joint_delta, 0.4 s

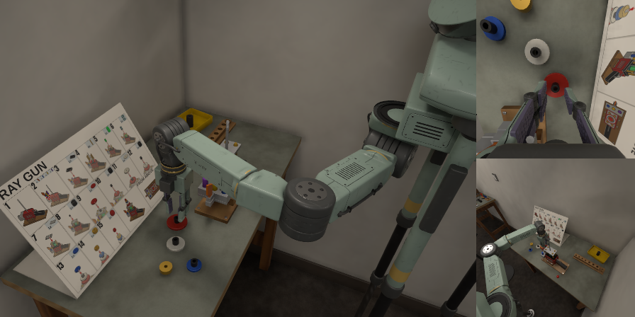R joints -78 96 90 95 84 90 69, 689 272 824, 0 0 -100, 100 8 0, 32. Torso joints 614. Base. Camera 244 870 1571, 33 -72 -61, -89 -45 6

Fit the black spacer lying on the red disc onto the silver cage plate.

R499487514502514487495496 B500500500
